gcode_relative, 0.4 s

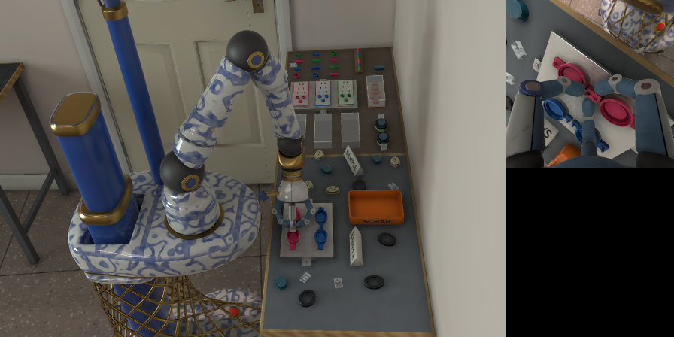R 316 59 781, -1 -42 -91, -1 91 -42, 17, tips 0 -16 131, 15 7 132, -15 7 131. Base. Camera 447 -1066 2035, -14 73 -67, 99 10 -11

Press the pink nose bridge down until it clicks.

G91 G1 X0.1 Y0.2 Z11.2 A0.4 B0.1 C0.0 S17.9
M100 (thumb) 0.0 1.4 0.9
M100 (index) -1.2 0.4 0.8
M100 (middle) 1.4 0.5 0.6
